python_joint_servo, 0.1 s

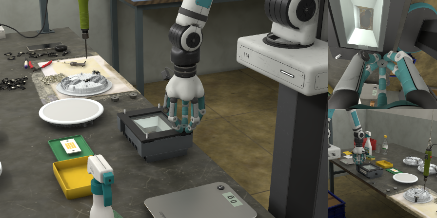R joints -1 20 138 0 21 -129, 404 7 88, 0 0 -100, -64 77 0, 21, tips 0 -18 146, 18 -6 146, 11 15 146, -11 15 146, -17 -5 146. Torso joints 677. Camera 1080 1187 716, -42 -82 -39, -89 46 0
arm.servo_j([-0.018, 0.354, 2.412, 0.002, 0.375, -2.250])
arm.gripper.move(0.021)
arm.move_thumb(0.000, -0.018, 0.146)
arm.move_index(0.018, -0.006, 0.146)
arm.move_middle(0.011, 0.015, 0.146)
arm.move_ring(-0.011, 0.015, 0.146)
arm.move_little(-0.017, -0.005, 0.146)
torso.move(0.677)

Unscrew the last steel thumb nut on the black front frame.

arm.servo_j([-0.015, 0.351, 2.415, 0.007, 0.374, -2.638])
arm.gripper.move(0.005)
arm.move_thumb(0.000, -0.010, 0.142)
arm.move_index(0.006, -0.005, 0.140)
arm.move_middle(0.004, 0.004, 0.139)
arm.move_ring(-0.002, 0.006, 0.139)
arm.move_little(-0.007, -0.001, 0.140)
